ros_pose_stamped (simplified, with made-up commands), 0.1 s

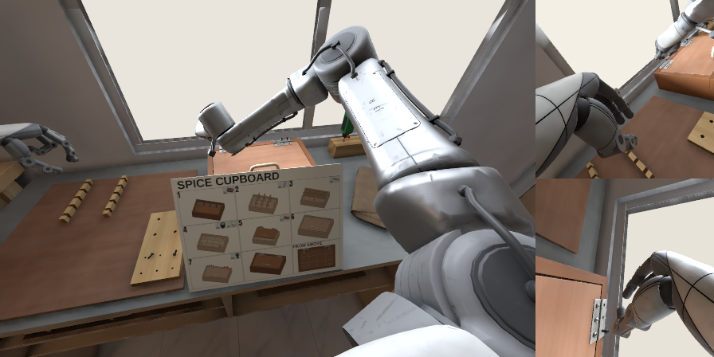R 823 -228 169, 39 -54 -75, 83 56 2, 6, tips 17 35 122, 19 67 124, 7 47 79, -11 44 71. L 763 194 261, 0 -29 -96, -66 71 -22, 24, tips 15 -30 134, 26 -70 135, 6 -70 136, -11 -44 71. Base. Head -30 41. Camera 130 -42 588, 65 -38 -66, -50 -87 0
right_pose: {position: {x: 0.8227, y: -0.2277, z: 0.1691}, orientation: {x: 0.441, y: 0.824, z: -0.156, w: 0.318}}
right_gripper: {position: 0.0058}
right_thumb: {thumb_x: 0.0171, thumb_y: 0.0347, thumb_z: 0.1218}
right_index: {index_x: 0.0185, index_y: 0.0669, index_z: 0.1238}
right_middle: {middle_x: 0.0070, middle_y: 0.0466, middle_z: 0.0793}
right_ring: {ring_x: -0.0109, ring_y: 0.0437, ring_z: 0.0710}
left_pose: {position: {x: 0.7631, y: 0.1939, z: 0.2612}, orientation: {x: 0.351, y: -0.925, z: 0.140, w: 0.051}}
left_gripper: {position: 0.0243}
left_thumb: {thumb_x: 0.0152, thumb_y: -0.0299, thumb_z: 0.1338}
left_index: {index_x: 0.0261, index_y: -0.0704, index_z: 0.1355}
left_middle: {middle_x: 0.0065, middle_y: -0.0703, middle_z: 0.1356}
left_ring: {ring_x: -0.0106, ring_y: -0.0437, ring_z: 0.0712}
base: {forward: 0.0000, left: 0.0000, turn_left: 0.000}
head: {pan: -0.525, tilt: 0.717}

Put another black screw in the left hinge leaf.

right_pose: {position: {x: 0.8069, y: -0.1918, z: 0.1788}, orientation: {x: 0.468, y: 0.839, z: -0.127, w: 0.249}}
right_gripper: {position: 0.0061}
right_thumb: {thumb_x: 0.0175, thumb_y: 0.0344, thumb_z: 0.1218}
right_index: {index_x: 0.0185, index_y: 0.0665, index_z: 0.1235}
right_middle: {middle_x: 0.0069, middle_y: 0.0469, middle_z: 0.0800}
right_ring: {ring_x: -0.0109, ring_y: 0.0437, ring_z: 0.0711}
left_gripper: {position: 0.0242}
left_thumb: {thumb_x: 0.0149, thumb_y: -0.0301, thumb_z: 0.1338}
left_ring: {ring_x: -0.0106, ring_y: -0.0437, ring_z: 0.0713}
base: {forward: 0.0001, left: 0.0002, turn_left: 0.000}
